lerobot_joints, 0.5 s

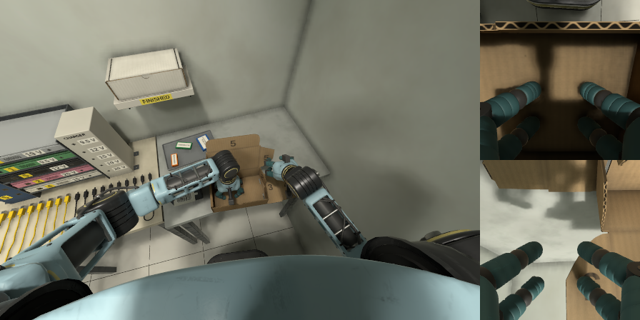R joints -17 22 -18 128 -5 -63 -62, 442 -187 919, 71 4 -71, -5 100 0, 30, tips 19 -23 131, 19 23 131, -19 24 131, -19 -23 131. L joints 42 14 -77 85 44 -85 -20, 388 2 818, 0 0 -100, -4 100 0, 33, tips 18 25 131, 19 -24 131, -19 -27 131, -19 25 131. Torso joints 793. Base. Head -7 57. Camera 117 -8 1480, 54 -6 -84, -12 -99 0
{"right_j1.pos": -17.5, "right_j2.pos": 22.1, "right_j3.pos": -18.2, "right_j4.pos": 128.5, "right_j5.pos": -5.1, "right_j6.pos": -63.3, "right_j7.pos": -62.5, "right_grip.pos": 27, "right_thumb_x.pos": 18.9, "right_thumb_y.pos": -22.8, "right_thumb_z.pos": 131.2, "right_index_x.pos": 18.6, "right_index_y.pos": 23.2, "right_index_z.pos": 131.3, "right_middle_x.pos": -18.6, "right_middle_y.pos": 24.2, "right_middle_z.pos": 131.3, "right_ring_x.pos": -18.6, "right_ring_y.pos": -23.3, "right_ring_z.pos": 131.3, "left_j1.pos": 41.9, "left_j2.pos": 13.6, "left_j3.pos": -76.9, "left_j4.pos": 85.0, "left_j5.pos": 43.7, "left_j6.pos": -85.3, "left_j7.pos": -19.8, "left_grip.pos": 30, "left_thumb_x.pos": 18.5, "left_thumb_y.pos": 25.0, "left_thumb_z.pos": 131.2, "left_index_x.pos": 18.6, "left_index_y.pos": -24.5, "left_index_z.pos": 131.1, "left_middle_x.pos": -18.6, "left_middle_y.pos": -27.1, "left_middle_z.pos": 131.3, "left_ring_x.pos": -18.6, "left_ring_y.pos": 25.2, "left_ring_z.pos": 131.3, "t1.pos": 793.1, "forward.pos": 0.0, "left.pos": 0.0, "turn_left.pos": 0.0, "pan.pos": -6.7, "tilt.pos": 57.4}

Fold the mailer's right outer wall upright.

{"right_j1.pos": -17.4, "right_j2.pos": 22.3, "right_j3.pos": -18.2, "right_j4.pos": 128.6, "right_j5.pos": -5.0, "right_j6.pos": -63.4, "right_j7.pos": -62.2, "right_grip.pos": 27, "right_thumb_x.pos": 18.9, "right_thumb_y.pos": -23.0, "right_thumb_z.pos": 131.2, "right_index_x.pos": 18.6, "right_index_y.pos": 23.1, "right_index_z.pos": 131.5, "right_middle_x.pos": -18.6, "right_middle_y.pos": 22.2, "right_middle_z.pos": 131.3, "right_ring_x.pos": -18.6, "right_ring_y.pos": -23.4, "right_ring_z.pos": 130.5, "left_j1.pos": 41.2, "left_j2.pos": 13.5, "left_j3.pos": -77.3, "left_j4.pos": 83.5, "left_j5.pos": 43.2, "left_j6.pos": -83.5, "left_j7.pos": -20.3, "left_grip.pos": 36, "left_thumb_x.pos": 18.5, "left_thumb_y.pos": 27.0, "left_thumb_z.pos": 131.2, "left_index_x.pos": 18.6, "left_index_y.pos": -29.0, "left_index_z.pos": 132.2, "left_middle_x.pos": -18.6, "left_middle_y.pos": -23.0, "left_middle_z.pos": 131.3, "left_ring_x.pos": -18.6, "left_ring_y.pos": 24.2, "left_ring_z.pos": 131.9, "t1.pos": 792.0, "forward.pos": 0.1, "left.pos": -0.1, "turn_left.pos": 0.0, "pan.pos": -6.7, "tilt.pos": 57.4}
